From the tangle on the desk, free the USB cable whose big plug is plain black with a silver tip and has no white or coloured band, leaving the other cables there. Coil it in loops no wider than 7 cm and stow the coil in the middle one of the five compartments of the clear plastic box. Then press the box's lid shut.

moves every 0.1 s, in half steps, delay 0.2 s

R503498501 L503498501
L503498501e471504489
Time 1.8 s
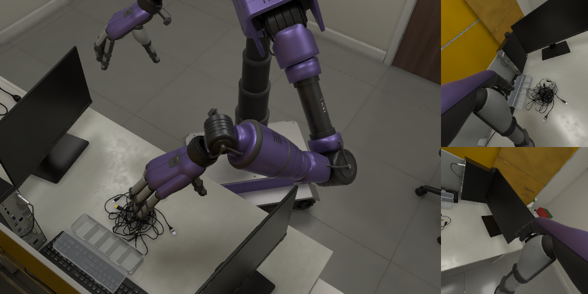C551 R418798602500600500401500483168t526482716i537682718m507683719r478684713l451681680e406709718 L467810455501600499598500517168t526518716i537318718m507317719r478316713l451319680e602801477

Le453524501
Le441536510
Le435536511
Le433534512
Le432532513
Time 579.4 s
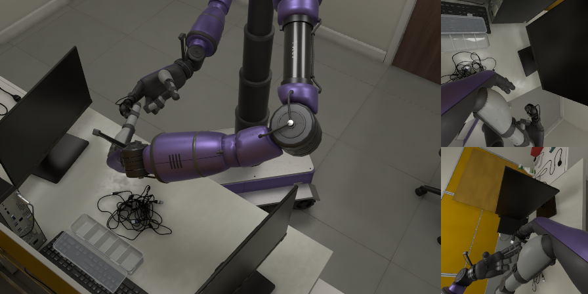C551 R442808554500479402406534493168t526481716i541686717m511684719r483571615l463568605e520792736 L424807522500517598542411516168t526519716i542317718m511317720r482430616l463432605e558719447

Ri502506497
Rm500500501
hold
Ri501505497
hold
hold
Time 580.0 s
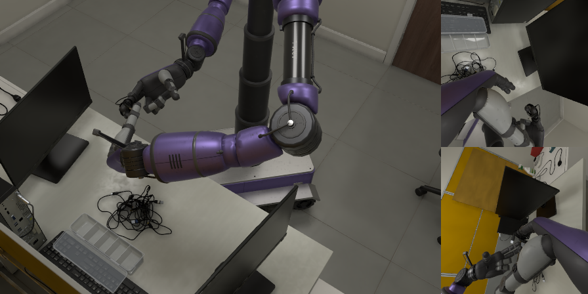C551 R442808554500479402406534493168t526481716i542686717m511683720r483571615l463568605e520792736 L424807522500517598542411516168t526519716i542317718m511317720r482430616l463432605e558719447

hold
Rm500501499
Ri501507497
hold
hold
Rm499500500
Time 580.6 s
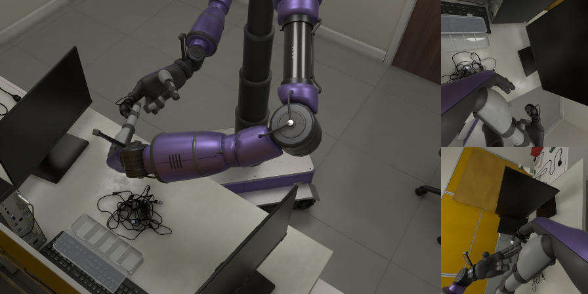C551 R442808554500479402406534493168t526481716i542686717m511683719r483571615l463568605e520792736 L424807522500517598542411516168t526519716i542317718m511317720r482430616l463432605e558719447

Ri501506497
hold
hold
L500504516497498490500t500490502i500509502m500504500
L494508531494494481500t500483502i500516502m500512500
L489510545491494475500t500484501i500515501
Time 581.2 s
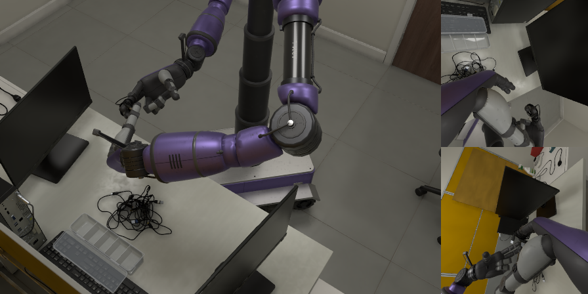C551 R442808554500479402406534493168t526481716i542686717m511683719r483571615l463568605e520792736 L424808522500518598540410517168t526517717i542320719m511318720r482430616l463432605e557719447

L487512546489494472500t500490500i500510500m500511500
L491512549490494474500t500491499i500509499m500511499
Rm499501500 L492512548491496480500t500488500i500510500m500511500
L497510543493498488500t500488500i500511500m500512500
L498508542496500493500t500488500i500512500m500512500
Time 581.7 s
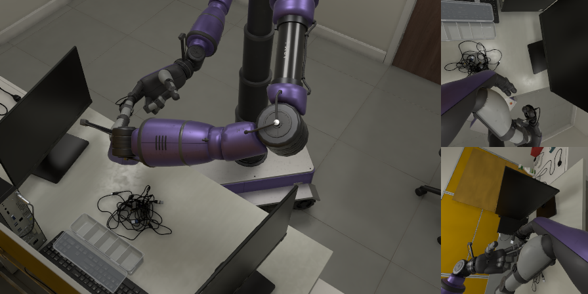C551 R442808554500479402406534493168t526481716i542686717m511683719r483571615l463568605e520792736 L421812535499526597516405526128t526494718i542342719m511337719r482430616l463432605e547722449

L501506538t500490500i500511500m500512500
L503506537500500500500t500491500i500511500m500512500
Rm500501499 L504506539t500498500i500505500m500512500
L505508538t500498500i500504500m500505500e467524519
L503506537t500497500i500502500m500504500
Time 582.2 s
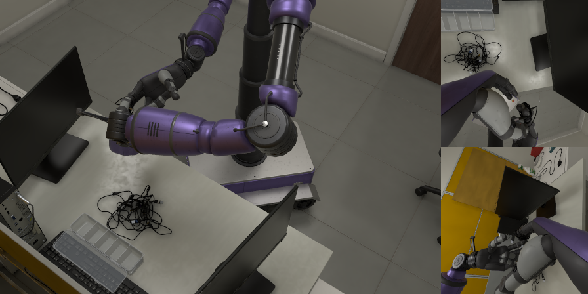C551 R442808554500479402406534493168t526481716i542686717m511683719r483571615l463568605e520792736 L421814544500528596512405528097t526479718i542358720m511354719r482430616l463432605e543725451

L502506536
L503506535t500499500
Rm499501500 L505504534t500495500i500504500m500504500r500499497l501500497
L504502528t500499500i500501500m500501500r501500500l501500500
L503502521m500499500r500500501
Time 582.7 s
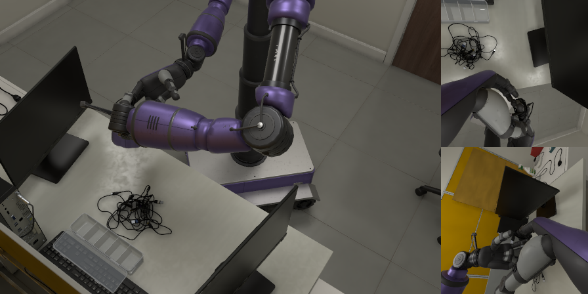C551 R442808554500479402406534493168t526481716i542686717m511683719r483571615l463568605e520792736 L421817555500528596513405527089t526476718i542361720m511361719r482430615l463432604e540728453

L502502520i500498500
L503504521
Rm499501501 L501504522
Ri501507497 L502502520
L502500512
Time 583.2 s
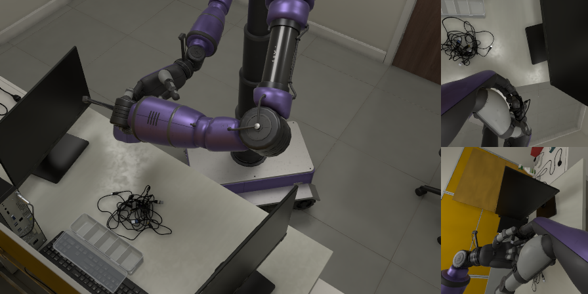C551 R442808554500479402406534493168t526481716i542686717m511683719r483571615l463568605e520792736 L421818561499528596513405528089t526476718i542361720m511360719r483430616l463432605e539730455

Rm500501500
Ri501506497
hold
Ri501505497m500500499 L503498498t500496500i500504500m500504500
L503498496t500495500i500505500m500505500
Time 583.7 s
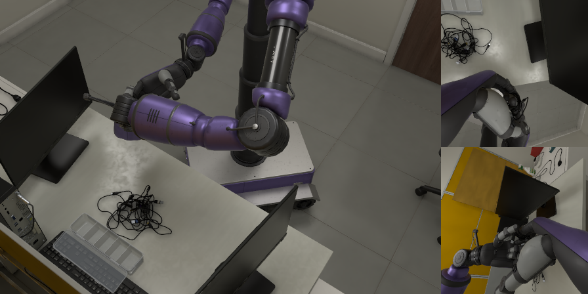C551 R442808554500479402406534493168t526481716i542686717m511684720r483571615l463568605e520792736 L421818562499528596513405528089t526476718i542360720m511360719r483430616l463432605e539731455

Rm500500499 L502498492501500497500t500495500i500505500m500505500
L502498487t500496500i500506500m500505500
L500496484t500496500m500505500
L500496484502500499500t500496500
Rm499501500 L500496484i500503499r500500499l500500499
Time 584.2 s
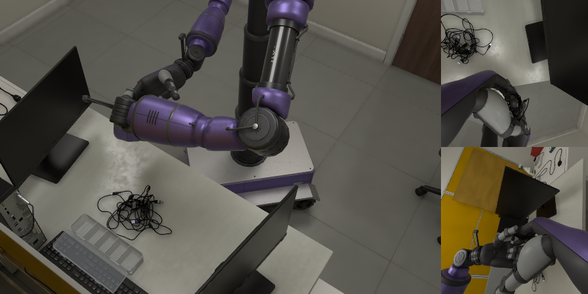C551 R442808554500479402406534493168t526481716i542685717m511683719r483571615l463568605e520792736 L421818560500527596511404527076t527470718i542368720m511367719r483430616l463432605e539730455

L501496481501498497500t500488498i499507499m500505499r500500495l500499496
L500496479t501483497i499510498m500507498l501499495
Ri501508496 L502496483t501487498i499508499r500500495l502499495
L501496486500500500500t501492499i500506500m500502500r500500495l501499496
Ri503508496 L500498488t500495500i500504500r500499495l501499496
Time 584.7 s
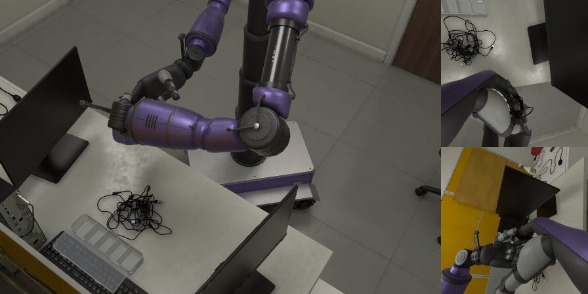C551 R442808554501478402406534492168t526481716i540685717m511682719r483571615l463568605e518792736 L421817556500526597509404526063t526464717i541373719m511376717r483430611l463431600e539730454

Rm499502500 L500498491500500500500t500496500i500503500m500499501r500499495l500499496
Lt500496500r500499495l500499496
Ri503508496 L502498495r499498497l500499498
Lt500496500r499498500l501500501
Lr500499504l501501503
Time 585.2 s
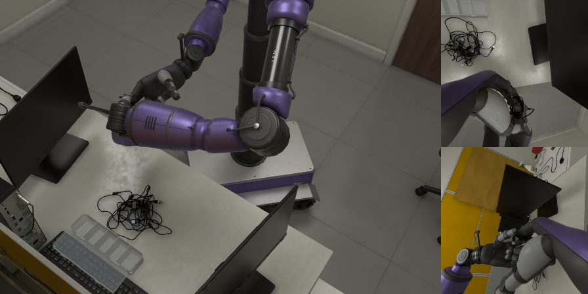C551 R442808554502478402406533491168t526481716i541685717m511683720r483571615l463568605e517792737 L420817555500526597509404526065t526466718i541373720m511375718r483429604l462429594e539729454

Lt500497500r500500505l501502504
Ri503508496 Lr500501505l501502504
R502500503m498502499 L503498494499500498500r500501504l501501504
L502498492501498497500t500496499r500501503
L500496488501498497500r500500502l500500502
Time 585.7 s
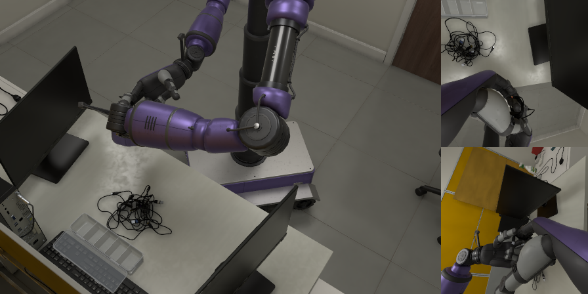C551 R442808554501479402406533492168t526481716i542686717m511683719r483571615l463568605e518792737 L420817555500526597508404526066t526467718i542373720m511375719r483429610l463431599e539729454

L502496483502500495500m500499501r500500502l500500502
L501494481502500495500
L500496484502498495500
L501496486500498496500r500500501
L501496486500500496500
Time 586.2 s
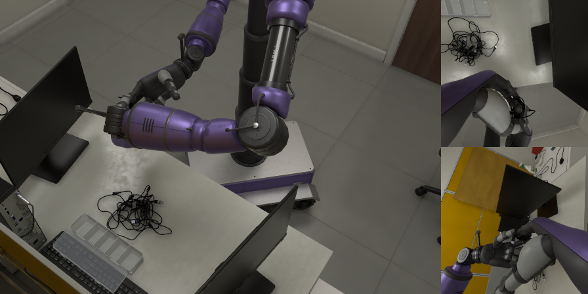C551 R442807554501478402406533491168t526481716i542686717m511683719r483571615l463568605e517792737 L420816552500525597504403525066t525466718i542374720m511374719r483429613l462431602e538729454

Ri502507496
Rm499501500 Lt501497500
Ri501507496 Ll501500501
hold
Rm500501500
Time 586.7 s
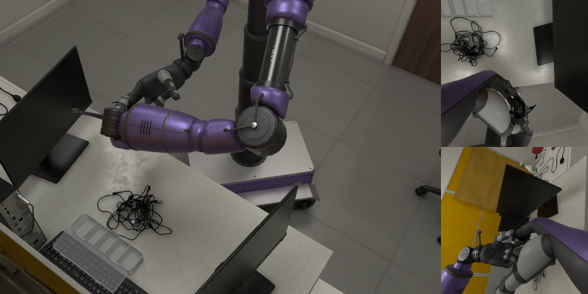C551 R442808554502478402406533491168t526481716i542686717m511683719r483571615l463568605e517792737 L420816551501524597502403524065t525466718i542374720m511374719r483429613l462431602e537729454

Lm500501500
hold
hold
hold
L502496492500498500500
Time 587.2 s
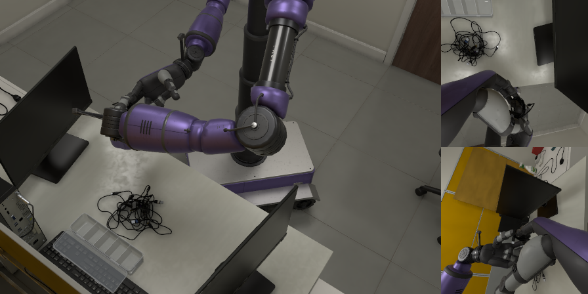C551 R442808554501479402406533492168t526481716i542686717m511684720r483571615l463568605e518792737 L420816551501524597502403524065t525466718i542374720m511375719r483429614l463431603e537729454

L501496486t501494499i500504499m500502499l500500499
Rm499500499 L502494478499498498500t501491498i500506499m500503499r500500496l500500496
L500494475500500496500t501488498i499507499m500504499r500500495l501499496
L499492473r500500495l501499496
L500494475501498497500t501491499m500503499r499499495l501499496
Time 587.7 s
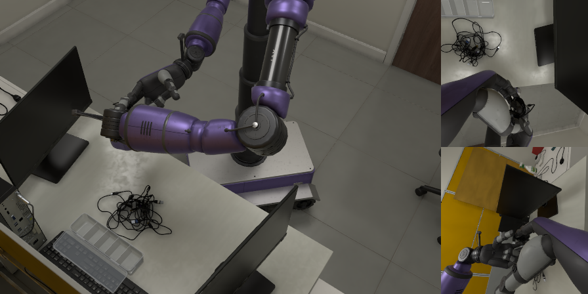C551 R442807554501478402406533491168t526481716i541685717m512683719r483571615l463568605e517792737 L420815548500524597500403524059t526462717i542376719m511377719r483429610l463431600e537728454

Rm498500500 L501494472499498498500t501493499i500505499r499499495l501499496
Ri503508496 L501492472499498498500t501495500m500502500r500499495l501499496
L500492475499498498500t501497500i500503500r500499495l500499496
L500496479m500501500r500498498l500499498
Lr499499501l500501501
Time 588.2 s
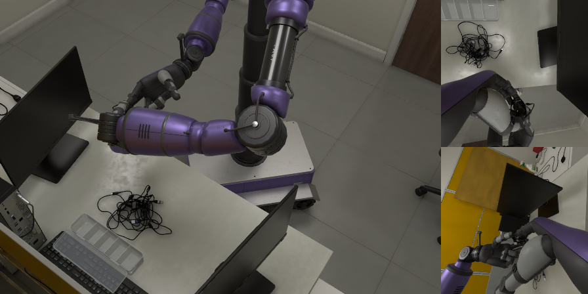C551 R442808554502478402406533491168t526481716i541685717m511684719r483571615l463568605e516792737 L419814543500524597497403524054t526459718i541380719m511379719r483428603l463429593e537727453

Li500502500m500501500r499500504l501501504
Ri503508496 Lt500499500r500501505l501502505
Rm498499500 Lr500501505l501501505
L503498501m500501500r500501505l501501504
Li500501500
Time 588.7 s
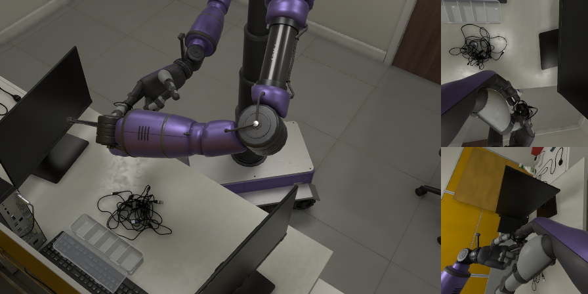C551 R442808554500479402406533493168t526481716i542686717m511684719r483571615l463568605e520792736 L419814541500524597497403524051t526458718i541381719m511380719r483428608l462431598e537726453

Rm499499500 Lr500500503l501500502
Lr500500502
Ll501500502
Ri502508496 Lr500501501
L503498501502502503500t500505500i500494500m500494501r500501502
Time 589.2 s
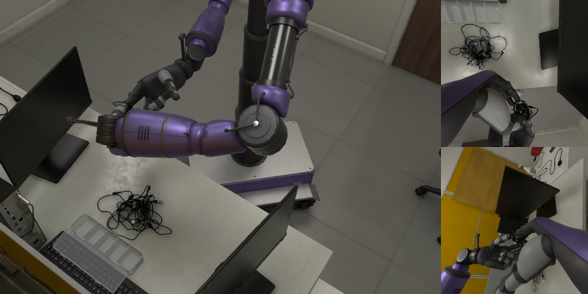C551 R442808554500479402406534493168t526481716i542686717m510683719r483571615l463568605e520792736 L419814541500524597497403524050t526458718i541382719m511380719r483429612l463431601e537726453

Rm500499500 L503496501504502507500t500513500i500484500m500485501r500501502l500501502
L503494501t500517500i500481500m500482500r500500503
Ri501508496 L503494501i500486500
Ri501507496 L501494502
L502496503m500498500
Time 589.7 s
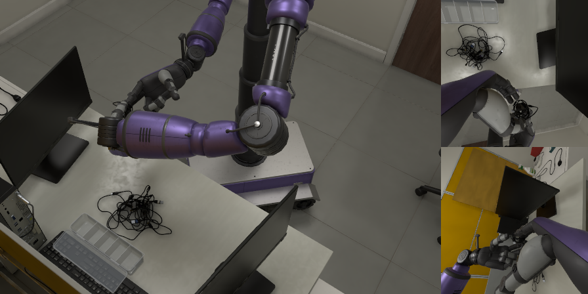C551 R442808554500479402406534493168t526481716i543686717m511683719r483571615l463568605e520792736 L419813541500523597500403523081t526472718i541365720m511364719r483430615l463432604e538727453

L501498506
L503500510
Rm500500501 L503502514
L501502518e468514516
L501504522
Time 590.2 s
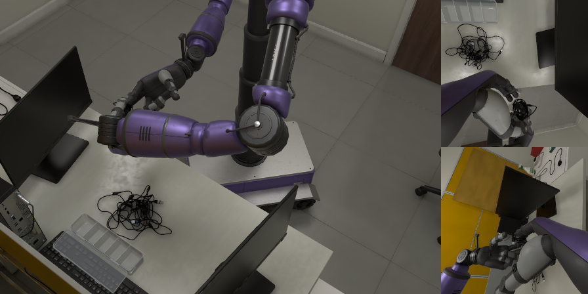C551 R442808554500479402406534493168t526481716i542686717m511683719r483571615l463568605e520792736 L419813543500523597500403523088t526476718i541361720m511361719r483430616l463432604e538727453

L503504526
Ri501507497 L505506529
L503506530
Ri500507497 L502504529
L503504526
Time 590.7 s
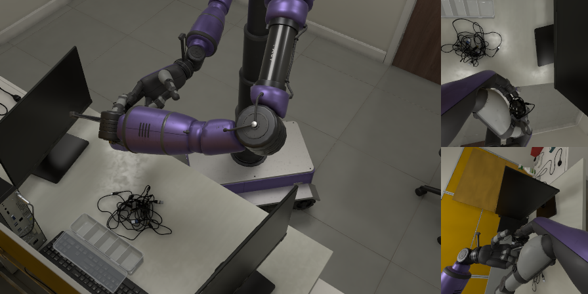C551 R442808554500479402406534493168t526481716i542686717m511683720r483571615l463568605e520792736 L419814550500523597500403523088t526476718i541361720m511361719r483430616l463432604e536729454

Rm500500499 L503502521
Ri501505497 L503502517
Ri501504498 L503500510
Rm499500500
hold
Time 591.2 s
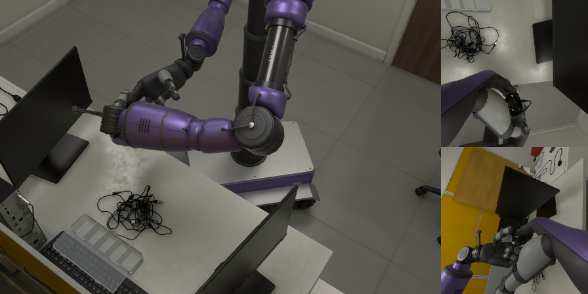C551 R442808554500479402406534493168t526481716i541686717m511683719r483571615l463568605e520792736 L419816555500523597500403523088t526476718i541361720m511361719r483430616l463432604e535730456

hold
hold
Ri502507497 Lt500494500i500505500m500506500
R503496501 Lm500510500
Li500505500m500505500
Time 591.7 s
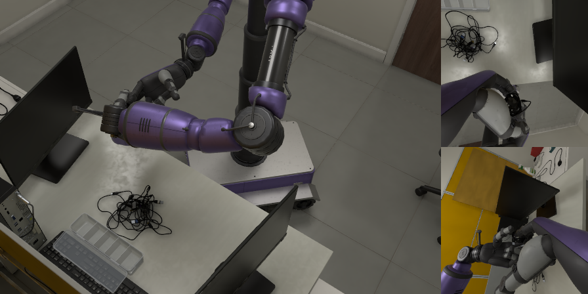C551 R442808554500479402406534493168t526481716i541685717m511683719r483571615l463568605e520792736 L419816556500523597500403523086t526475718i541362720m511362719r483430616l463432604e535730456

R503494501 Lt500496500i500505500m500504500
Lt500496500i500505500m500502500
R503498501 Lt500496500
R504502500500500504500 Lt500498500r500500499
R506506499500502509500m500500501 Lt500494499i500503499m500503499r500500496l501499497
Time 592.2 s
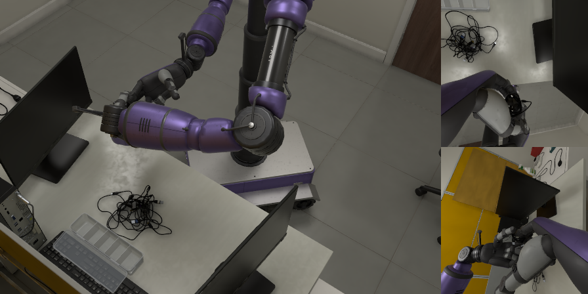C551 R442807554500479402406534493168t526481716i542686717m511683719r483571615l463568605e521792736 L419816556500523597500403523070t526467718i541371720m511371719r483430616l463432604e535730456

R508510498499504514500 Lt500499500i500501500m500500501r499500500l501500500
R512514498499504519500 Lm500499500r500500501
R510516497498504522500 Li500499500l500500502
R509516495498502522500
R509516495499502523500
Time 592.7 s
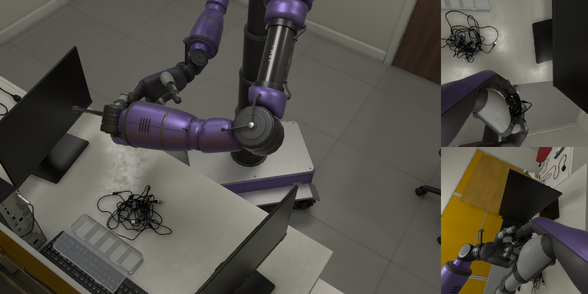C551 R444811554498479402402520497168t526481716i542686717m511683720r483571615l463568605e512791735 L419816556500523597500403523067t526465718i541372719m511371719r483430615l463432604e535730456

R509518495501502522500m499499499
R507518496500504521500
R505516497498502517500
R505510497500502512500
R501508497502500508500
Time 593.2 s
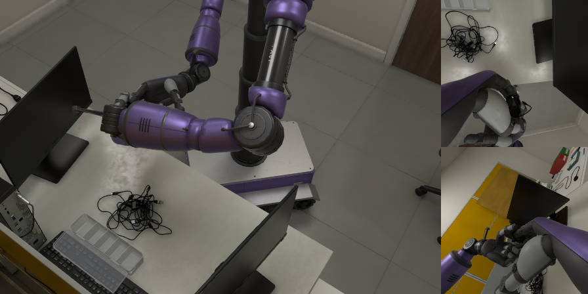C551 R445815553499477403400500501168t526481716i542686717m511682719r483571615l463568605e505790727 L419816556500523597500403523068t526465718i541371719m511371719r483430616l463432604e535730456

hold
R503498501m500501500
R504498500500500500500
R503498501
hold
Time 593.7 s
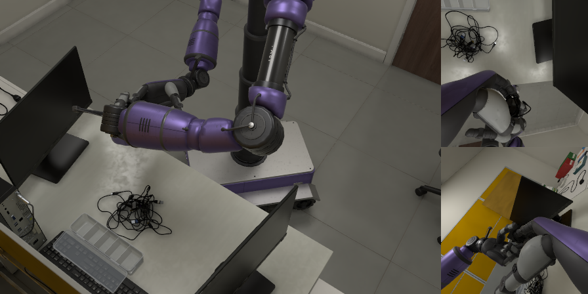C551 R445817552500478403400495501168t526481716i542686717m511683719r483571615l463568605e504790726 L419816556500523597500403523068t526465718i541371719m511371719r483430616l463432604e535730456

hold
hold
Rm499500501 Lt500496500i500503500m500504500
R504498500 Li500504500
Lm500504500
R505498502m499500500 Lt500495499i500501500m500501500r500500499l501500499
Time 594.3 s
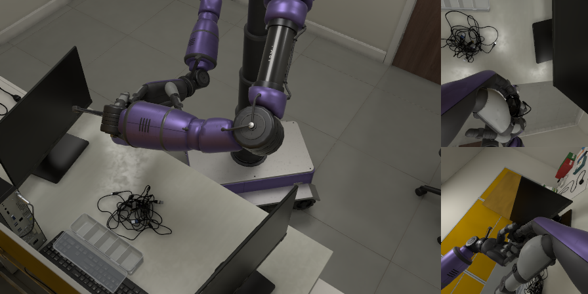C551 R445817552500477403400495501168t526481716i542686717m511683720r483571615l463568605e504790726 L419816556500523597500403523061t526462718i541374719m511374719r483430616l463432604e535730456

R505500504 Lt500499500i500501500m500501500r499500500l501500500
R504502507 Lt500497499m500501500r500500499l500500499
R503502510499500503500i501507497 Lt500502500r500500501l500500501
R502502512m499500499
R502502515
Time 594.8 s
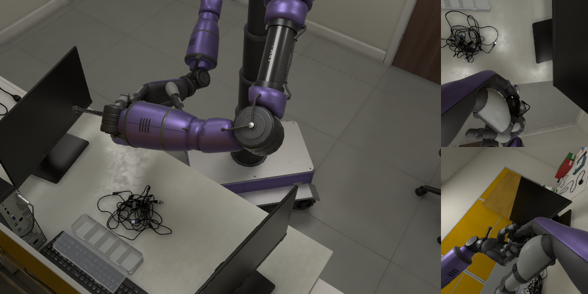C551 R446817554500477403400494501168t526481716i542686717m511683720r483571615l463568605e505790726 L419816556500523597500403523058t526460717i541376719m511376719r483430615l463432604e535730456

R502504515501500502500i501506497
hold
hold
hold
L502498499
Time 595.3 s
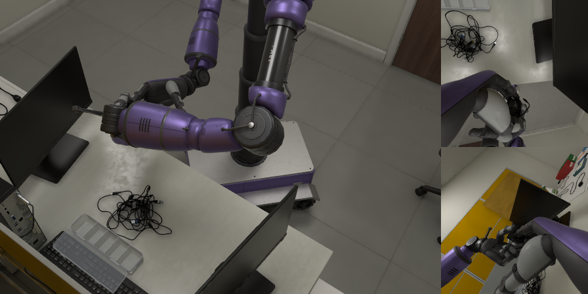C551 R446818556500478402400493501168t526481716i542685718m510683719r483571615l463568605e504790728 L419816556500523597500403523059t526461717i541375719m511376719r483430616l463432605e535730456

Rm500500501
hold
Ri501508496m501499500
hold
Li500501500
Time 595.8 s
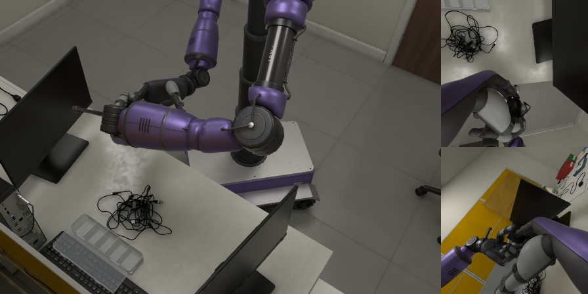C551 R446818556500478403400493501168t526481716i542685718m511683720r483571615l463568605e504790728 L419816556500523597500403523059t526461717i541375719m511376719r483430616l463432605e535730456

Li500501501
Ri501509496
hold
Rm499501500
hold
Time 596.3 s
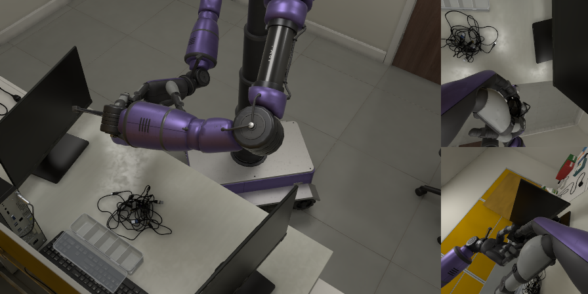C551 R446818556500478403400493501168t526481716i542686717m512683719r483571615l463568605e504790728 L419816556500523597500403523059t526461717i541376720m511376719r483430616l463432605e535730456

L501498502t500501500i500499499m500498500
R503496501499502503500 L502496508500500496500t500508500i501490499m500491500
R502494499499502507500 L504492516500498491500i501489499
R502492499499502510500 L504488516499496487500i500493500
R500492500500502512500 L506484510499496482500i499499500
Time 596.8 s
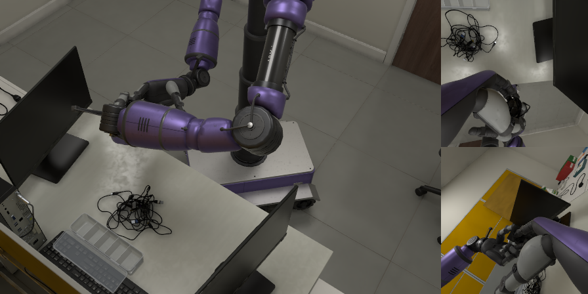C551 R445818556500477403401490503168t526481716i542686717m511683719r483571615l463568605e504790727 L419815558500523597495403523075t526468717i542366719m511367719r483430616l463432605e534731456

R501492497500502512500 L505480504500496479500
R500488496500504512500i502507497 L503480501500496479500i500501500
R500490496501504513500e475494475 L504480500501498481500
R502490499501502513500 L504478500501498481500
R500490500500502512500i501505497 L504480500503498480500
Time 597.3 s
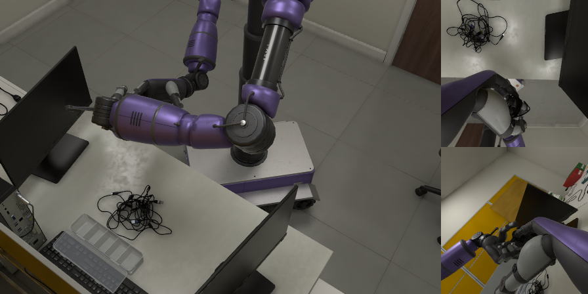C551 R445816555499478402403478506168t526481716i542687717m511684719r483571615l463568605e502789724 L420810558500523597476406523076t526469717i542367719m511367719r483430616l463432605e529730457

R499490498500502512500 L503480501503498480500
R498492497500502512500i501505498m500499501 L505482502501498481500
R498490497498502513500i501506497 L504480500501496481500
R499488498499502514500 L504480500501496481500
R499490498501502513500 L504482500501498481500
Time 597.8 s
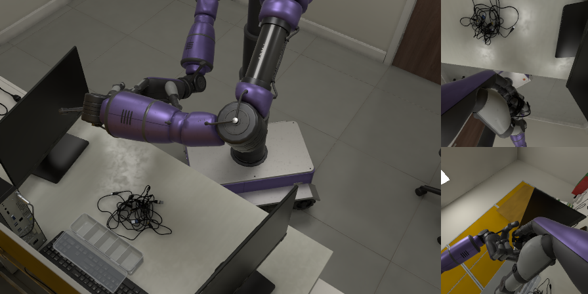C551 R444813554499477403406467508168t526481716i542686717m511683720r483571615l463568605e500788721 L420805558499523597457412520076t526469717i542367719m511367719r483430616l463432605e523729458

R499490498500502512500i501506497 L504482503501498481500
R497490499500502512500e472488470 L503480501501496481500
R496490497500502512500m500500499e466484471 L504482500501496481500
R496490497500502512500i501508496e466484471 L504482500502498483500
R501494497499502507500m500501499e473488476 L503490501501500490500
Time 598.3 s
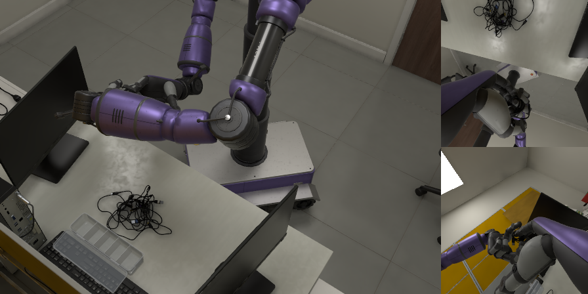C551 R443811554500478403411456510168t526481716i542684718m511682720r483571615l463568605e496787718 L421800558499523597441421518076t526469717i542367719m511367719r483430616l463432605e518728460

Ri501509496
L504498503
Ri501509496 L503498501500500500500
hold
hold
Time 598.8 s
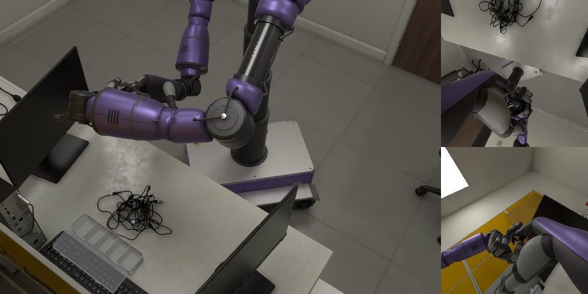C551 R443811553499477403412455511168t526481716i542685717m511683719r483571615l463568605e494786716 L421799558500523597438424518076t526469717i542367719m511367719r483430616l463432605e516728461

hold
hold
Lt500498500i500502500m500502500
Lt500490500i500511500m500510500
Rm499500501 Lt500489500i500512500m500511500
Lt500489500i500512500m500511500
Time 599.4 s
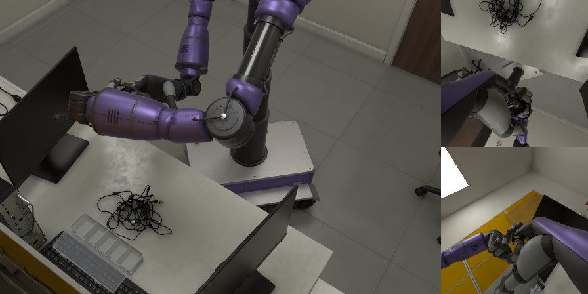C551 R442811553499477403412455511168t526481716i542686717m511683719r483571615l463568605e494786716 L421800558500523597438423518070t526467717i542370719m511370719r483430616l463432605e516728461

Lt500493500i500505500m500504500
Lt500498500i500503500m500504500
Lt499498500
Lt500499500i500502500m500501500r500500499l501500499
Li500501500m500501500l501500500
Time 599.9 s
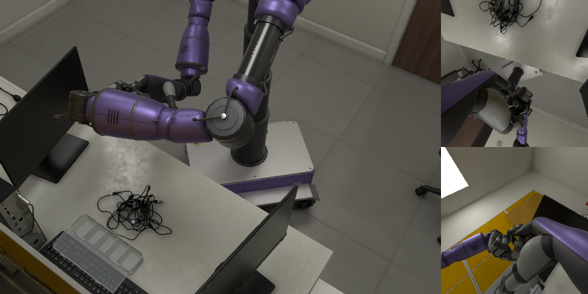C551 R442811553499477403412455511168t526481716i542686717m511683720r483571615l463568605e494786716 L421800558500523597438424518049t527457718i542382719m511381719r483430616l463432605e516728461

Rm500500499 Lt500497500i500501500m500501500l500500499
Lt500498500i500499500l500500501
Ll501500500
Lt499499500m500499500l501500500
hold
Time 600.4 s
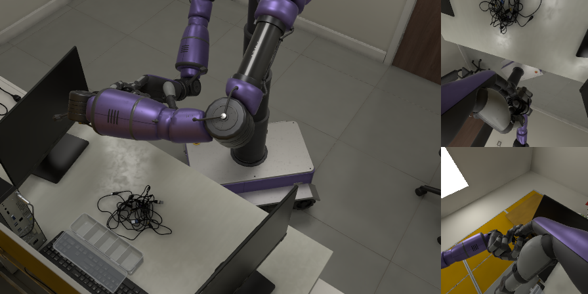C551 R442811553499477403412455511168t526481716i542686717m511683719r483571615l463568605e494786716 L421800558500523597438424518046t527455718i542382719m511383719r483430615l463432604e516728461

hold
R502498503 Lt500498500
R502500503501500502500i500509496e478490485 Lt500494499i499502500m500502500r500500499l500500499
R501502506500500504500e471486482 Lt500497500i500503500r500500501l500500501
R498504508499500507500e473486476 Lt500495499r500500499l500500499
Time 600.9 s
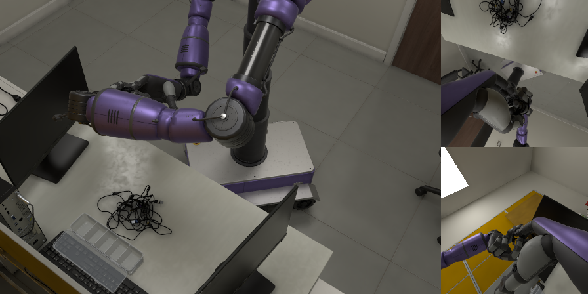C551 R443811554499477403412454511168t526481716i541686717m511683719r483571615l463568605e493786716 L421799558500523597438423518043t527452718i541383719m511382719r483430615l463432604e516728461

R497508511500502509500i501508496e479488475 Lt500489498i500505499m500504499r500499496l501499496
R498506513500502512500e483490473 Lt500497499i500501500m500501500r499500500l501500500
R498506513499502510500i502507496 Lt500495499i500502500m500502500r500499497l501500498
R497506511499502507500 Lr500500495l500499496
Rm500501501 Lt500497500m500501500r500500495l501499496
